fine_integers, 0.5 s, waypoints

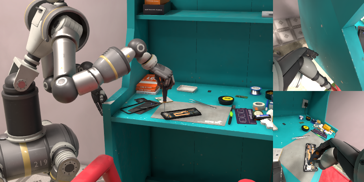R 517 -484 872, 15 20 -97, 79 -61 0, 14, tips 14 24 104, 21 52 106, 6 49 105, -9 37 47, -18 35 43. L 356 -233 727, -15 -90 -41, -48 -30 83, 81, tips 13 10 103, 18 -89 104, 3 -89 105, -11 -90 102, -24 -88 86. Camera -230 -1833 1407, 39 86 -34, 90 -43 -3
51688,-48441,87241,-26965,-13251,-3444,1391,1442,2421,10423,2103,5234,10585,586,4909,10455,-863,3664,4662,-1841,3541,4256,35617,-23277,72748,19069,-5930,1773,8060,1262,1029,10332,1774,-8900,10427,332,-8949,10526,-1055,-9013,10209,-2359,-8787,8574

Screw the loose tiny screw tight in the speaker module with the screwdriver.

52137,-48448,87248,-18803,-22544,-2477,0,1638,3475,10132,1847,4288,10240,487,4919,10458,-872,3680,4630,-1808,3542,4262,35597,-23297,72711,19072,-5928,1765,8060,1260,1028,10332,1776,-8898,10428,332,-8947,10526,-1057,-9014,10208,-2360,-8786,8575
